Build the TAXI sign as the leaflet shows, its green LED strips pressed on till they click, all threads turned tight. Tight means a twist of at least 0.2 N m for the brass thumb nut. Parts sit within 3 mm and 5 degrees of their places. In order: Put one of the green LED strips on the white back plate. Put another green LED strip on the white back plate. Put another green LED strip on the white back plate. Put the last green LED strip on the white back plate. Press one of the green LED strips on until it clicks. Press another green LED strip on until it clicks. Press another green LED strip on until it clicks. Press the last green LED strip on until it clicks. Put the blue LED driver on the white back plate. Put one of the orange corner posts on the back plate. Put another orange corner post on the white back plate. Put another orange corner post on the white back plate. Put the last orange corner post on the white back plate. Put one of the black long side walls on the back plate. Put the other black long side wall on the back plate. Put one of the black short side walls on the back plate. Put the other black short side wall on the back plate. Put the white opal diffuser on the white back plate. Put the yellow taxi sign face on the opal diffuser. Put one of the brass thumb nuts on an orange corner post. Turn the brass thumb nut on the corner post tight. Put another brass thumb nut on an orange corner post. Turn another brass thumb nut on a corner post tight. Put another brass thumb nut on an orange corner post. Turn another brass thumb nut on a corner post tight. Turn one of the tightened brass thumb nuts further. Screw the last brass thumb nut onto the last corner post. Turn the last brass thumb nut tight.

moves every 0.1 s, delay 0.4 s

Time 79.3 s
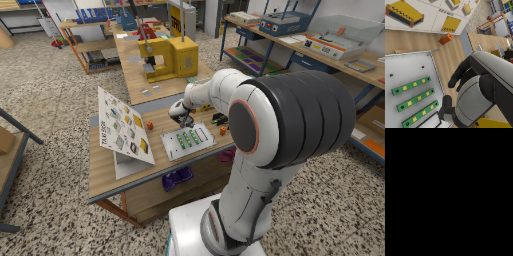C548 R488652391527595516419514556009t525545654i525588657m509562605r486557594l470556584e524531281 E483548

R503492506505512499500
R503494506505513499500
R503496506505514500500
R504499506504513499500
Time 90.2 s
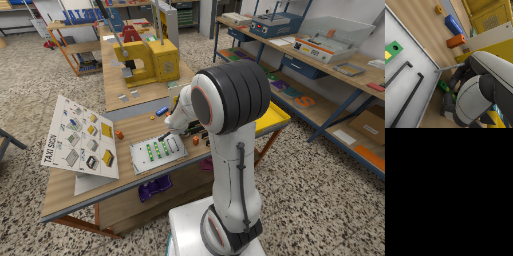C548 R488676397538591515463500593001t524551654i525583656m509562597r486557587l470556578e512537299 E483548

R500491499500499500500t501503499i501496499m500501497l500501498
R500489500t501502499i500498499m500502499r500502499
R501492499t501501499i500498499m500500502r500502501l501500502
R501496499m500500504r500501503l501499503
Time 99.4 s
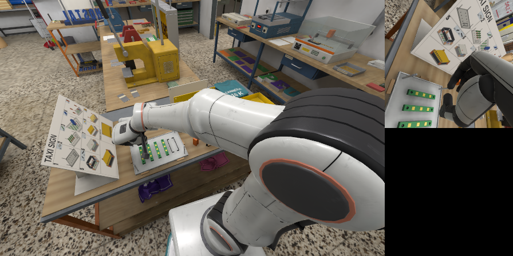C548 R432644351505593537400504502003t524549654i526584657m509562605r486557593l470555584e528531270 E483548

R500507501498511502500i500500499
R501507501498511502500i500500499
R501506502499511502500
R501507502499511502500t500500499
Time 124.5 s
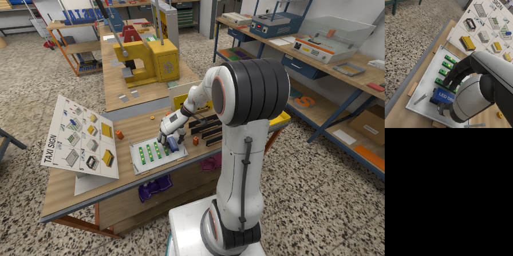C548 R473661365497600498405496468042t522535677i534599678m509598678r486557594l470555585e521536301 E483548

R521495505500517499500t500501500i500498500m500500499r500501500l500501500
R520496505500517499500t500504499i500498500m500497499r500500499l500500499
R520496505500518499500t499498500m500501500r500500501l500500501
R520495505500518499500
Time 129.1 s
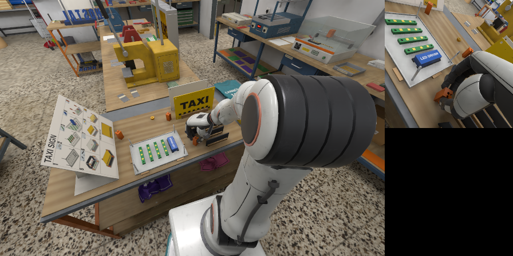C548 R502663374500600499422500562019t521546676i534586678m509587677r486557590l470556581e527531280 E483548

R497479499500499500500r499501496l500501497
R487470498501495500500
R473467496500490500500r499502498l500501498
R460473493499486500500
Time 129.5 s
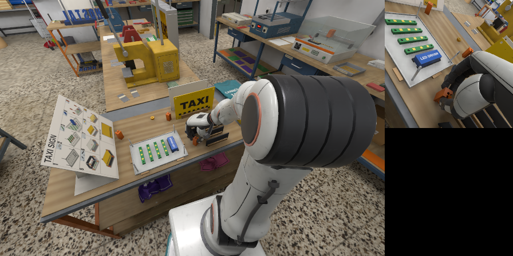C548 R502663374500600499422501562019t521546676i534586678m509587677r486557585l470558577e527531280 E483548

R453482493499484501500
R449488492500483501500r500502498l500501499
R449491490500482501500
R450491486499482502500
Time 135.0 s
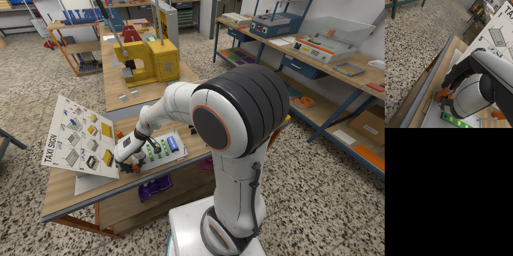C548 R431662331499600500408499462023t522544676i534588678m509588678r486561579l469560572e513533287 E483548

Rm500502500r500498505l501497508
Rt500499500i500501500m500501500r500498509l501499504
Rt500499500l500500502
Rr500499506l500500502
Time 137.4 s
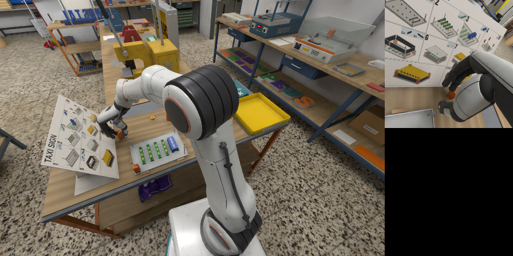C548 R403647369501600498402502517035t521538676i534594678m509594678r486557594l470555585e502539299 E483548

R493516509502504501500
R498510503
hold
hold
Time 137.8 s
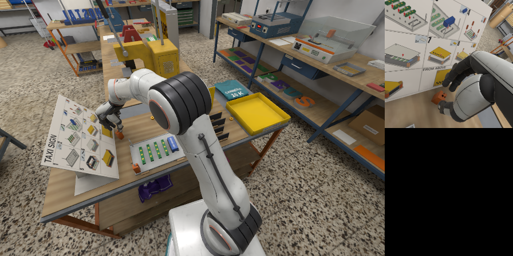C548 R393652383501600498408502538035t521538676i534594678m509594678r486557594l470555585e493546307 E483548

hold
R501510499
R501519499500501501500
R502520499
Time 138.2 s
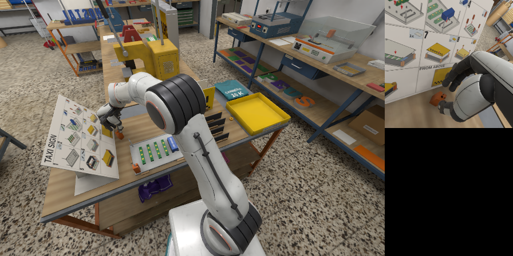C548 R392656385501600499408501540035t521538676i534594678m509594678r486557594l470555585e490549309 E483548

R502512500
R501505499
R501501499
hold
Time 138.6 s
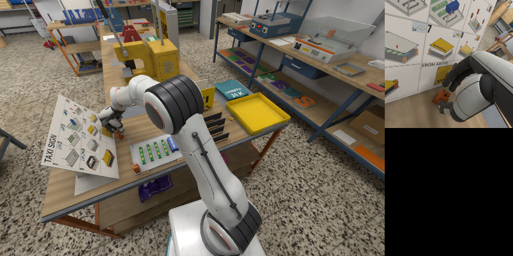C548 R392661385500600499409501540035t521538676i534594678m509594678r486557594l470555585e489550310 E483548

hold
hold
hold
hold
R501498499
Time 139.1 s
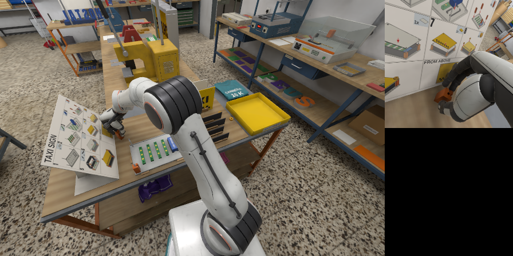C548 R392664385500600499409500541035t521538676i534594678m509594678r486557594l470555585e488551311 E483548

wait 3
Rt500504500i500495500m500495500
hold
Rt500504500i500495500m500495500
Rt500503500i500495500m500495500
Rt500503500i500495500m500495500
Rt500503500i500495500m500495500
Rt500501500i499500500m500499500
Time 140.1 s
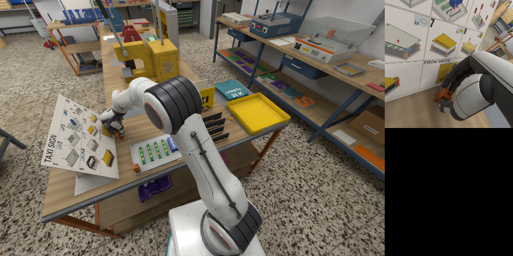C548 R392664384500600499409500540027t522542676i534590678m509589678r486557594l470555585e489550311 E483548

Rt500506498i499498499m500498498r500500498l500500499
Rt501511497i499496498m500496497r500500496l501500496
Rt501512496i499494498m500494497r500500496
Rt501511497r500500496l501501496
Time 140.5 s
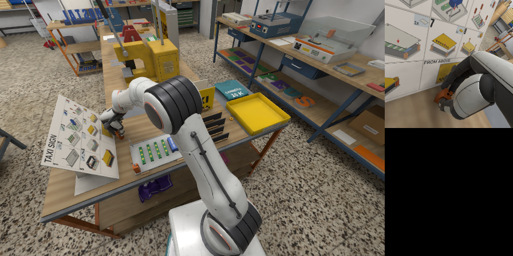C548 R392664385500600499409500540021t522543677i534585678m509585679r486557594l470555585e489550311 E483548

Rr500500496l501501496
Rr500500496
Rr500501496l500501497
Rr500501496l500501497
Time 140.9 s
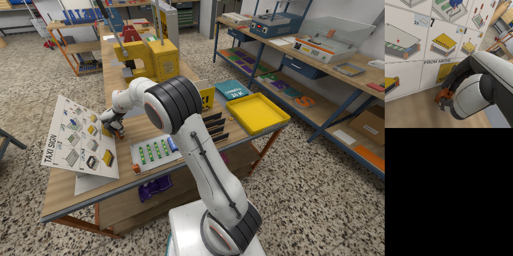C548 R392664384500600499409500540020t522545676i534586678m509585677r486557590l470556581e489551311 E483548

R503491499
R505479498500499500500r499501496l500501497
R513469496500497500500
R527467492500493500500
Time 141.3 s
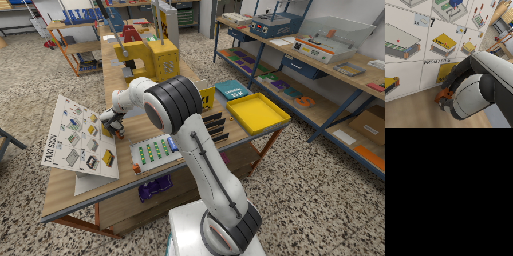C548 R392664384500600499409500541020t522545676i534586678m509585677r487557585l470557576e489551311 E483548

R539472489500490500500t500511497r500502499l500501499
R547482486499489500500
R551489485499488500500
R551491485499488500500r499502499
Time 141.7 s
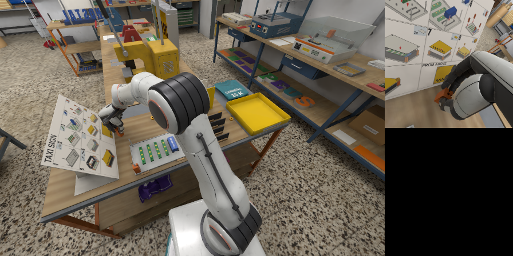C548 R396655383500600500407500537020t522545676i534586678m509585677r486558581l469558573e492547308 E483548

R550491485499487499500
R551491485498487499500
R551492485498488499500
R551492485499488499500
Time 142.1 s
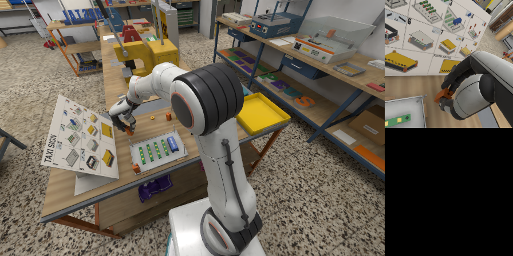C548 R415647378498600500402498521019t522545676i534586678m509585677r486560580l469559572e504539301 E483548

R551492484499487499500
R552491485498487499500
R551492485498488499500
R551492485498488498500
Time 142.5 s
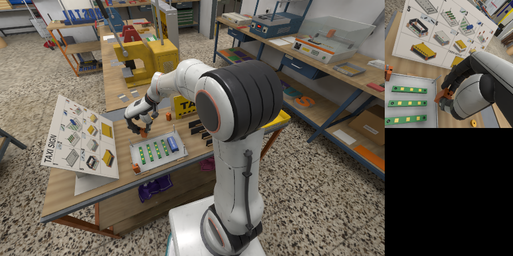C548 R437643371498600500400498503019t522545676i534586678m509585677r485561580l469559572e514535294 E483548

R551492485498487498500
R550492486498487498500
R548495486498488499500
R543499487498489499500
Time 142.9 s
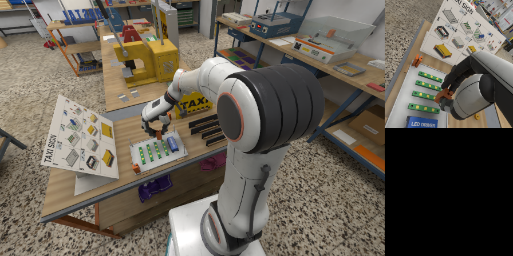C548 R459639365496600500401497484019t522545676i534586678m509585677r485561580l469559572e521532287 E483548

R533506490498492498500
R521513494498495498500
R511513497499497498500
R505507499
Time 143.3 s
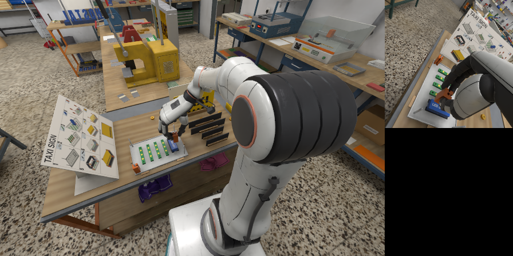C548 R479637359496600499406496466019t522545676i534586678m509585677r485561580l469559572e525531282 E483548

hold
R500499499499500499500
R500499499
hold
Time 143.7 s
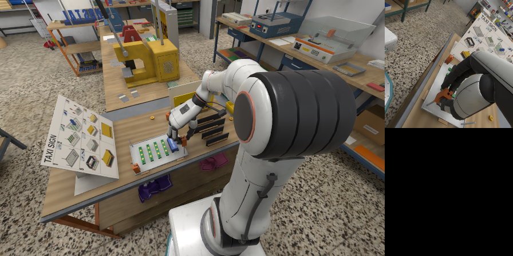C548 R487641357497600498408496460019t522545676i534586678m509585677r485561580l469559572e526532283 E483548

hold
hold
R500500500
hold
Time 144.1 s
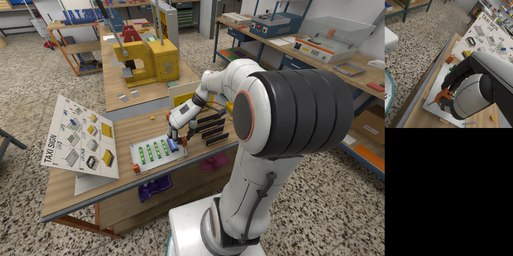C548 R487641356498600497408497460019t522545676i534586678m509585677r485561580l469559572e526532284 E483548

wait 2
R500503499500498499500
R500506499499497499500
R500507499499498499500
R500506500
R500504499
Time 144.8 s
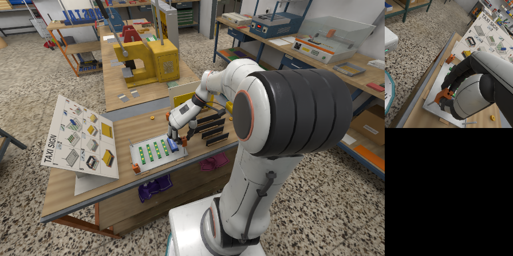C548 R487641357498600497409497460019t522545676i534586678m509585677r485561580l469559572e526532284 E483548

hold
hold
hold
R500511500
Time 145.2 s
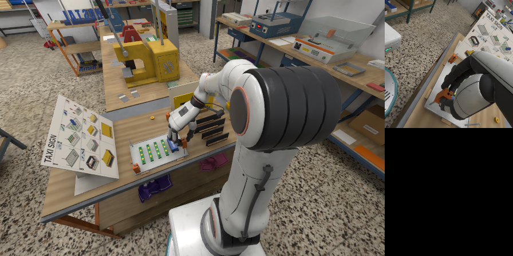C548 R487644356500600496410498457019t522545676i534586678m509585677r485561580l469559572e525532287 E483548

R499523500
R499529500
R500528500
R500522500
R500516500
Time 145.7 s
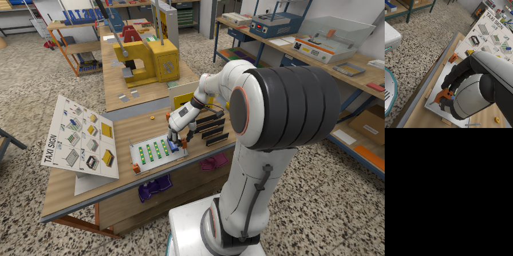C548 R487646357500600496410498457019t522545676i534586678m509585677r485561580l469559572e525532288 E483548

R500510499
R501507500
R501503500
hold
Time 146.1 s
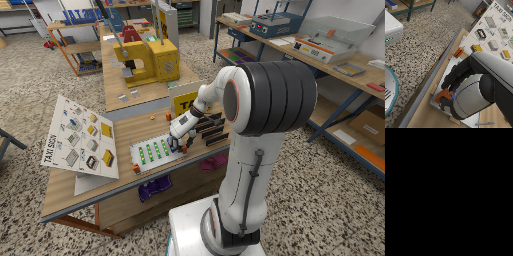C548 R487658356500600496410498457019t522545676i534585678m509585677r485561580l469559572e524534295 E483548

R500500499
hold
Rt500508498i500496499m499496499
Rt500503500i500499500m500499500
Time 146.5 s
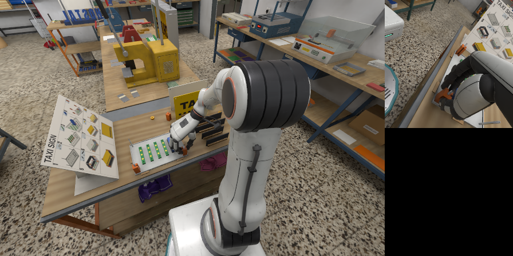C548 R487662356499600496410498457019t522545676i534586678m509585677r485561580l469559572e524535297 E483548

Rt500499500i500501500m500501500
Rt500499500i500501500m500501500
Rt500499500i500502500m500502500
Rt500498500i500503500m500503500
Rt500497500i500503500m500503500
hold
Rt500499500i500503500m500504500r500497504l501497504
Rr501495506l501496505
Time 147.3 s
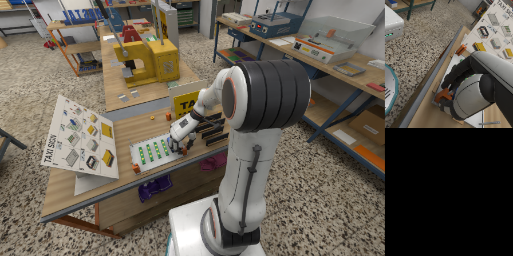C548 R487662356499600496410498457023t522542676i534587678m509587678r485561580l469559572e524535297 E483548

Ri500502500r501498508l499499506
Ri500501500r501499505l500499504
Rr500500503
Rr499500503l501500502
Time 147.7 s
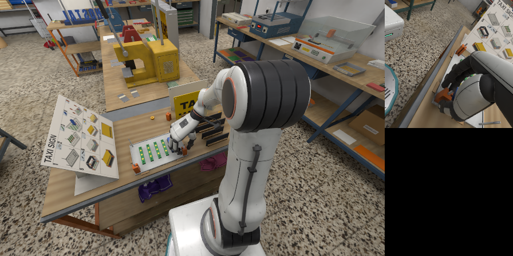C548 R487662356499600496410498457029t521540676i534591678m509590678r486560581l469558573e524535297 E483548

Rr499500503l501501504
R501497500r500500503l501500502
R500487500501503500500r500500503l500500502
R500475500503506500500l500499502
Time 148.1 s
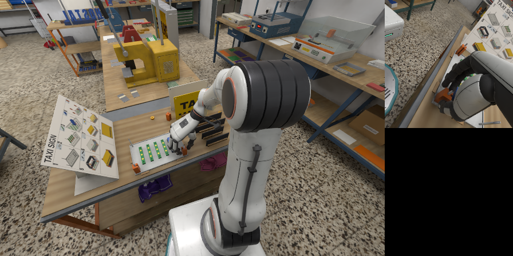C548 R487662356499600496410498457032t521540676i534593678m509593678r487557589l469556580e524535297 E483548

R498464504505510500500
R495461512505512500500t500499500i500501500m500501500l501500501
R489469525505513500500
R483482537505512500500m500501500
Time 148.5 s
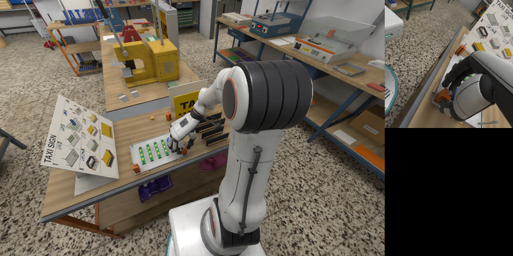C548 R487660356499600497409498459032t521540676i534593678m509593678r486557592l470556583e524534295 E483548

R481494543505511499500
R481501545505510500500
R481504544505509501500
R481504545506510500500
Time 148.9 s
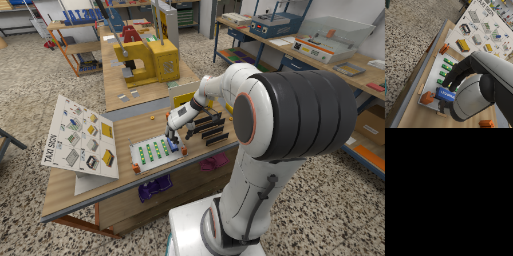C548 R484645363500600505403501475033t521539676i534593678m509593678r486557594l470556585e525532283 E483548

R481504545507511500500
R480505545507512501500
R480506544507513501500
R482506541508514500500
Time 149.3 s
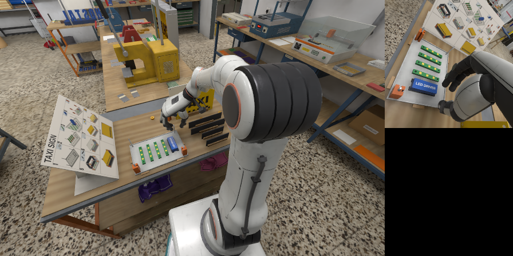C548 R475644383502599510400503491034t521539676i534594678m509594678r486557594l470556585e523534293 E483548

R484506537509515500500
R487507530509515500500
R488510526510515500500
R489514523509515500500
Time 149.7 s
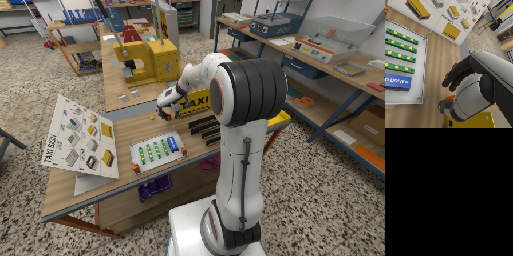C548 R467646402506599516401504509034t521539676i534594678m509594678r486557594l470556585e519537303 E483548

R493518515507511500500
R496518508505507500500
R500511502
R501504499502501500500
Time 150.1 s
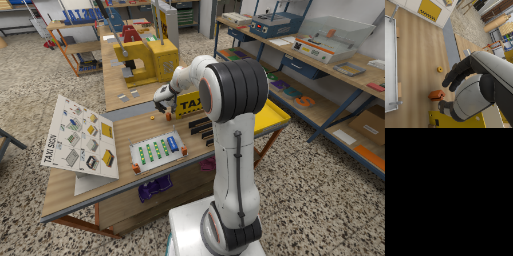C548 R461650417511596525405503532034t521539676i534594678m509594678r486557594l470556585e515540307 E483548

hold
R500499499
hold
R501501499
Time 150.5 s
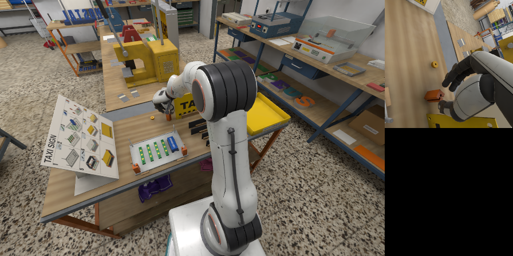C548 R459656422515595529410501544034t521539676i534594678m509594678r486557594l470556585e513541310 E483548

R501509499
R501517499
R500518499
R501513499
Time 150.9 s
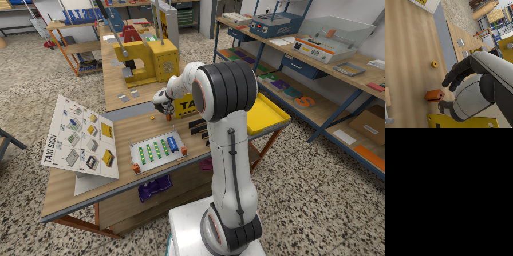C548 R459657422515594530410500544034t521539676i534594678m509594678r486557594l470556585e513541310 E483548

R501506499
hold
hold
hold
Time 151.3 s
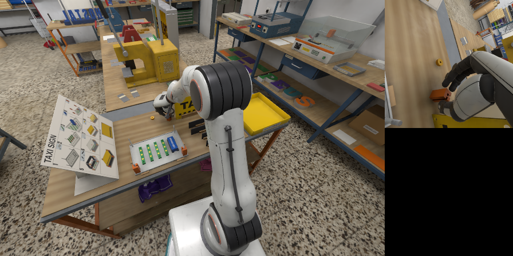C548 R458663422515594530410501544034t521539676i534594678m509594678r486557594l470556585e512543312 E483548

hold
hold
R500498499
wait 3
Rt500504500i500495500m500495500
hold
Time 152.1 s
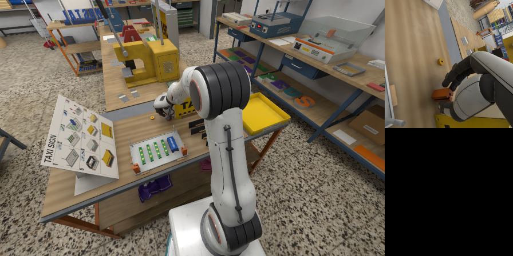C548 R458664422515594530410500544034t521539676i534594678m509594678r486557594l470556585e511543313 E483548

Rt500504500i500495500m500495500
Rt500503500i500495500m500495500
Rt500503500i500495500m500495500
Rt500500501i500495500m500495500
Rt500502499i499499499m500499499
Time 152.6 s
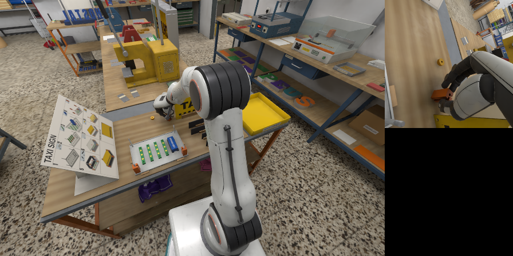C548 R458664422515594530410500544026t522542676i534589678m509589678r486557594l470556585e511543313 E483548

Rt501508498i499498499m500498499r500500497l500500498
Rt501514496i499497498m499497498r500500496l501500496
Ri499495499m499496498r500500496
Rt501512497i499493498m499494498r500500496l501501496
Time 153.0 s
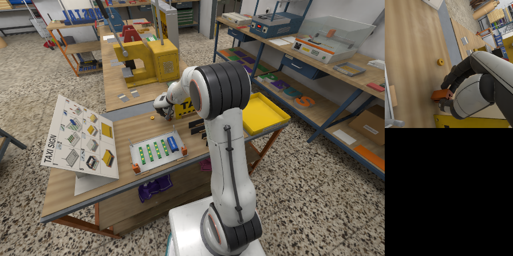C548 R458664422515594530410500544022t521542677i534585678m509585678r486557594l470556585e511543313 E483548

Rr500500496l501501496
Rm500494498r500501496
Rr500501496l500501497
hold
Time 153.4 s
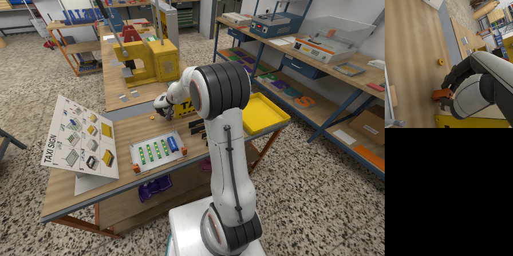C548 R458664422515594530410500544019t521545676i534586678m509586678r486557590l470556581e511543313 E483548

R498493497r499501496l500501497
R494482492500502500500
R490477486500505500500r500501497l500501497
R488481483500506500500
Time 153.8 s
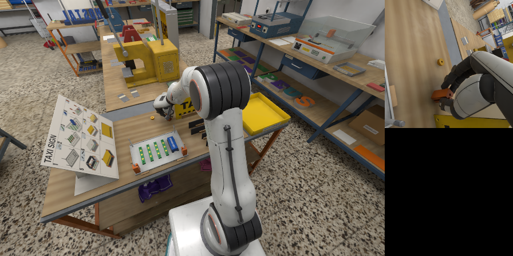C548 R458664422515594530410500544019t521545676i534585678m509585678r486557584l470557576e511543313 E483548

R486488482500506500500r500502499l500501499
R486490482500507500500
R486489482500507500500i499494498r499502499
R486491482500506500500
